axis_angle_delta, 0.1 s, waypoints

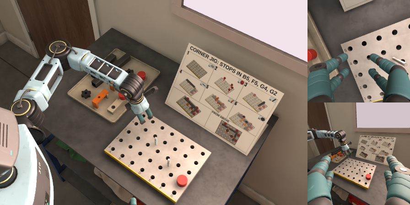R 439 -129 321, 31 94 -15, 95 -32 -2, 112, tips 19 -66 131, 19 66 131, -19 66 131, -19 -66 131. L 455 329 108, 15 11 -98, 39 -92 -5, 43, tips 18 30 131, 19 -30 131, -19 -30 131, -19 30 131. Base. Camera 382 -401 1192, 10 58 -81, 99 -16 0

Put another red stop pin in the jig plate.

right position: 0.0 0.0 0.0; rotation: -0.41 -0.59 -0.70 0.1
left position: -2.0 4.8 -0.6; rotation: 0.11 -0.18 0.98 5.9; thumb: 0.1 0.1 0.0; index: 0.0 0.0 0.0; middle: 0.0 -0.1 0.0; ring: 0.0 0.0 0.0
base: 0.0 0.0 0.0
